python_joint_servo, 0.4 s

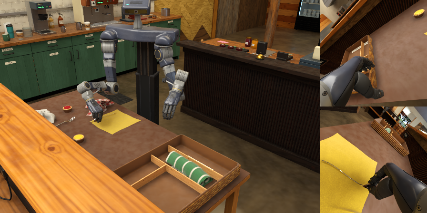R joints -20 20 26 90 28 -94 -67, 467 -95 44, 0 2 -100, 39 92 2, 0, tips 15 33 124, 24 46 124, 5 47 124, -10 43 56, -22 41 51. L joints 58 31 -24 105 38 -101 -26, 448 383 173, 0 0 -100, -98 18 0, 75, tips 16 -2 124, 21 -92 125, 4 -92 125, -12 -93 121, -28 -94 108. Torso joints 649. Base. Camera 1871 869 964, -84 -32 -44, -36 93 0
right.servo_j([-0.350, 0.343, 0.446, 1.567, 0.485, -1.647, -1.169])
right.gripper.move(0.000)
right.move_thumb(0.015, 0.033, 0.124)
right.move_index(0.024, 0.046, 0.124)
right.move_middle(0.005, 0.047, 0.124)
right.move_ring(-0.010, 0.043, 0.056)
right.move_little(-0.022, 0.041, 0.051)
left.servo_j([1.015, 0.546, -0.422, 1.835, 0.660, -1.756, -0.451])
left.gripper.move(0.075)
left.move_thumb(0.016, -0.002, 0.124)
left.move_index(0.021, -0.092, 0.125)
left.move_middle(0.004, -0.092, 0.125)
left.move_ring(-0.012, -0.093, 0.121)
left.move_little(-0.028, -0.094, 0.108)
torso.move(0.649)
base.move(0.000, 0.000, 0.000)

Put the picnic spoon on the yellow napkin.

right.servo_j([-0.400, 0.253, 0.456, 1.682, 0.463, -1.569, -0.999])
right.move_thumb(0.016, 0.044, 0.121)
right.move_index(0.021, 0.039, 0.122)
right.move_middle(0.005, 0.041, 0.120)
right.move_ring(-0.010, 0.044, 0.055)
right.move_little(-0.021, 0.041, 0.052)
left.gripper.move(0.076)
left.move_index(0.022, -0.093, 0.125)
left.move_middle(0.004, -0.093, 0.125)
